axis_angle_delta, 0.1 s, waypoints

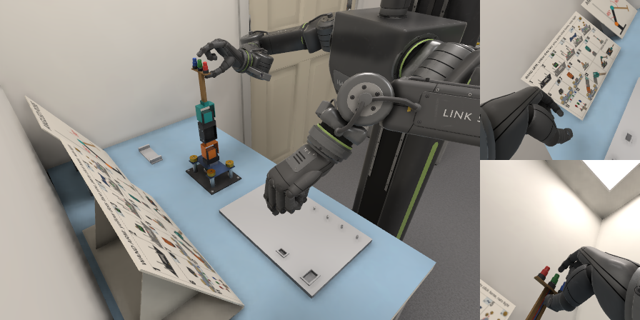R 514 -77 334, 89 37 -25, 23 9 97, 29, tips 13 10 104, 13 67 105, 5 37 62, -8 33 55, -18 33 50. L 473 337 213, 0 0 -100, -100 0 0, 14, tips 13 -21 105, 13 -58 105, 6 -36 62, -8 -34 56, -18 -33 50. Base. Camera 634 656 557, -21 -79 -57, -96 29 -4

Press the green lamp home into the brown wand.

right position: 0.0 0.0 0.0; rotation: 0.40 -0.91 -0.10 0.7; gripper: 2.9; thumb: 0.0 0.0 0.0; index: 0.0 0.0 0.0; middle: 0.0 0.0 0.0; ring: 0.0 0.0 -0.1; little: 0.0 0.0 -0.1
left position: 0.0 0.0 0.0; rotation: -0.68 -0.17 -0.72 0.4; gripper: 1.4; thumb: 0.0 0.0 0.0; index: 0.0 0.0 0.0; middle: 0.0 0.0 -0.1; ring: 0.0 0.0 -0.1; little: 0.0 0.0 0.0
base: 0.0 0.0 -0.1
